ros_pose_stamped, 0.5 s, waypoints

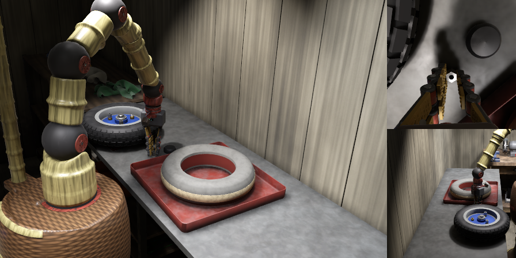R 535 124 26, 0 0 -100, 41 -91 0, 16. Base. Camera -600 -960 849, 72 55 -42, 62 -78 3
pose: {position: {x: 0.5352, y: 0.1238, z: 0.0256}, orientation: {x: 0.978, y: 0.211, z: 0.001, w: 0.000}}
gripper: {position: 0.0161}
base: {forward: 0.0000, left: 0.0000, turn_left: 0.000}

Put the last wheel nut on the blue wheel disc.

pose: {position: {x: 0.5396, y: 0.1341, z: 0.1389}, orientation: {x: 0.878, y: 0.478, z: 0.002, w: -0.002}}
gripper: {position: 0.0002}
